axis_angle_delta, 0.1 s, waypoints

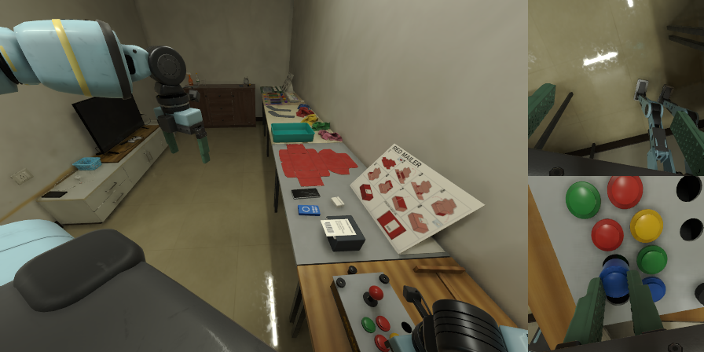R 322 -193 101, 1 0 -100, 52 -85 0, 22. L 420 425 410, 0 0 -100, 0 -100 0, 110. Base. Camera 127 40 650, 72 37 -59, 45 -89 0

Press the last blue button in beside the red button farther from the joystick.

right position: 0.0 0.0 0.1; rotation: 0.55 -0.35 -0.76 0.1; gripper: 1.3
left position: 0.0 -0.1 0.0; rotation: -0.37 0.93 -0.07 0.2
base: 0.0 0.0 0.0
